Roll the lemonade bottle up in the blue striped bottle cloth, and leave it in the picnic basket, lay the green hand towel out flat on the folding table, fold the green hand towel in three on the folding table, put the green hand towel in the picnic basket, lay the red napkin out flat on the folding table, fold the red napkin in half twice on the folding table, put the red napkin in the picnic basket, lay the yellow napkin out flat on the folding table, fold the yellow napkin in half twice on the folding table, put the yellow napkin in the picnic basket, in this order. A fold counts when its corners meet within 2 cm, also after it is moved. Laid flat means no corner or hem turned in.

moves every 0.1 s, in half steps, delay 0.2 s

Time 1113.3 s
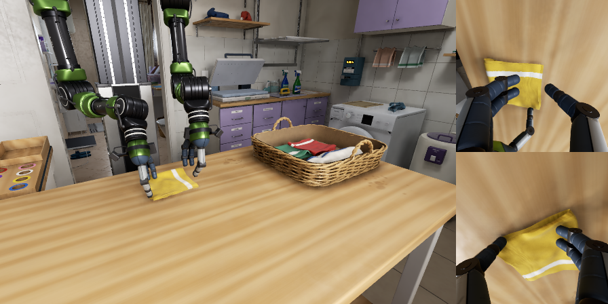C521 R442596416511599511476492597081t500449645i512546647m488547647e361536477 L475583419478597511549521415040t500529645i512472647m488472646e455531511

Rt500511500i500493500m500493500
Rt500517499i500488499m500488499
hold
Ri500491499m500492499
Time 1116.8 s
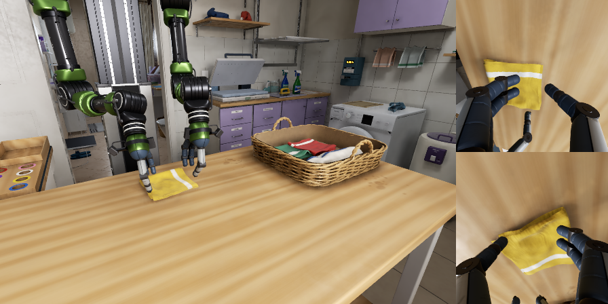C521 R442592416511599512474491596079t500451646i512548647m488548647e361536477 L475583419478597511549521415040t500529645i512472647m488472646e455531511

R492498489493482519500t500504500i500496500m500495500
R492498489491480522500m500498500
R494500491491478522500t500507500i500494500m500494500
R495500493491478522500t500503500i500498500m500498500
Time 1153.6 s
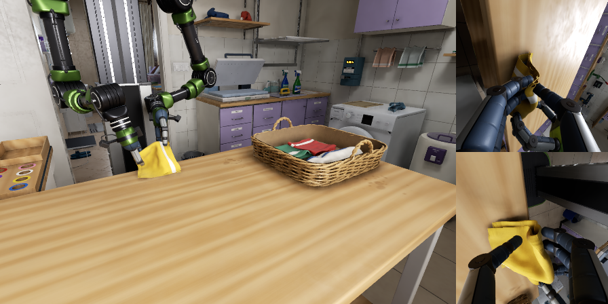C521 R424587446503584554453454575030t500476645i512523646m488523646e349537487 L443579462524571434538431439000t500508646i512494648m488493647e471527576

hold
R499498504t500505500i500496500m500495500
R497498507
R495498509t500505500i500496500
R495498509t500505500i500496500m500495500
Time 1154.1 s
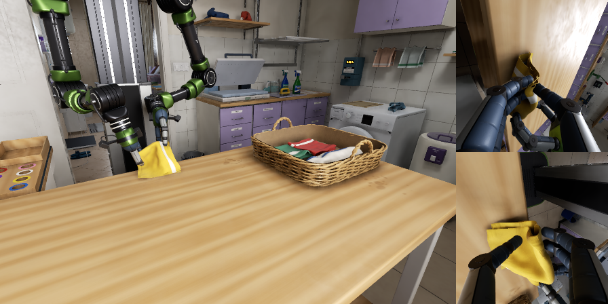C521 R424587447502584554453453575029t500476645i512523646m488522646e349537486 L443578462525571434538431439000t500508646i512494648m488493647e471527576

R495498509t500505500i500496500m500495500
R495498507t500505500i500496500
Rt500505500i500496500m500495500
R497498505t500505500i500496500m500495500
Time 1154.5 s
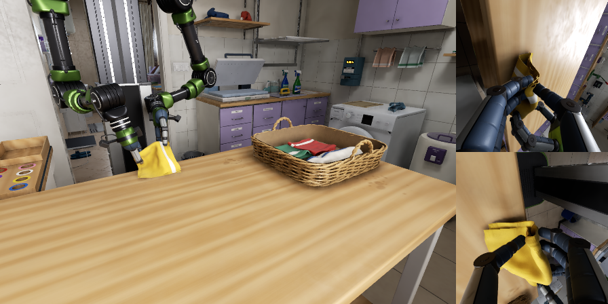C521 R423586448503584554453453575017t500483645i512518646m488516647e348537487 L443578462525571434538431439000t500508646i512494648m488493647e471527576

Rt500505500i500496500m500495500
Rt500505500i500495500m500495500
Rt500505500i500495500m500495500
Rt500505500i500495500m500495500
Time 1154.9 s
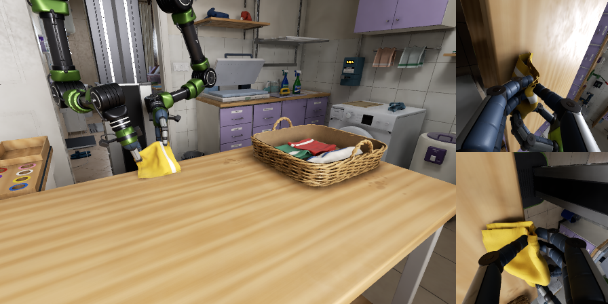C521 R423586448503584554453453575006t500489646i512513646m488511647e348537487 L443578462525571434538431439000t500508646i512494648m488493647e471527576

Rt500506500i500495500m500494500
Rt500507499i500494499m500493499
Rt500502499i500493499m500492499
Ri500492499m500496498
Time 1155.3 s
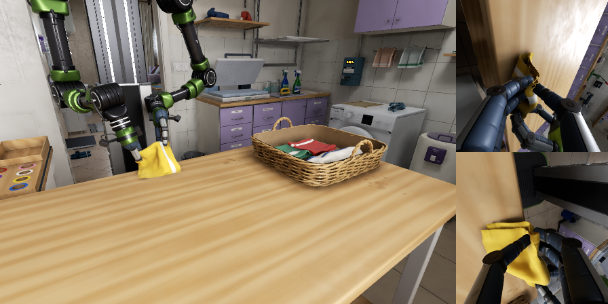C521 R423586448502584554453453575000t500492647i512510647m488509648e348537487 L443578462524571434538431439000t500508646i512494648m488493647e471527576

Ri500492499
Rt500506498i500497499m500494498
Rt500511495i500494496m500490496
Rt500517492i500490494m500486494
